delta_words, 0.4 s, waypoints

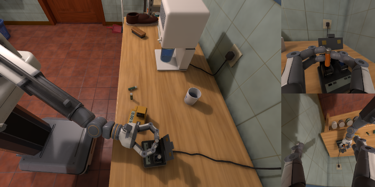R -299 251 17, 34 94 -9, 16 4 99, 126, tips 0 -75 146, 12 74 147, -12 74 147. L 77 502 118, 97 0 -24, -24 0 -97, 9, tips 0 13 128, 12 -13 130, -12 -13 130. Camera 589, 2 83 56, 100 -2 0

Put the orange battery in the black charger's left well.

R right 0 L right 1 down 10 tipaway 0 close 9t500496498i500504498m500504498
